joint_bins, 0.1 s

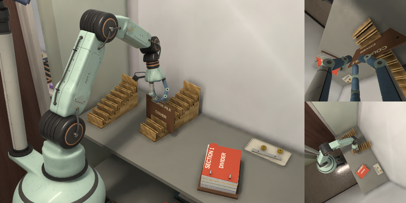R joints -3 24 95 -19 64 4, 481 -46 205, -11 -29 -95, 98 13 -15, 18, tips 0 -17 146, 15 9 147, -14 9 146. Torso joints 300. Base. Camera -505 -769 949, 67 52 -53, 61 -79 0

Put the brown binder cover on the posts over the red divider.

130 128 126 142 123 132 32 128 128 128 128 128 128 128 128 128 128 128 128 128
